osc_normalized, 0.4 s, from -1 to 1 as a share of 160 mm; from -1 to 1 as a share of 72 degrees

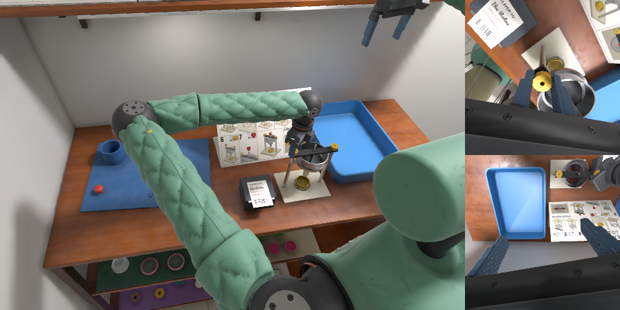R 583 -378 599, 0 0 -100, 0 100 0, 110. L 555 -140 235, 0 0 -100, 49 -87 0, 27. Base. Camera 16 380 1004, 59 -30 -75, -41 -91 4

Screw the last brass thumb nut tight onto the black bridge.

[0.000, 0.000, 0.000, 0.000, 0.000, 0.000, -1.00, -0.002, -0.008, 0.000, -0.001, 0.002, -0.630, 0.99, 0.000, 0.000, 0.000]
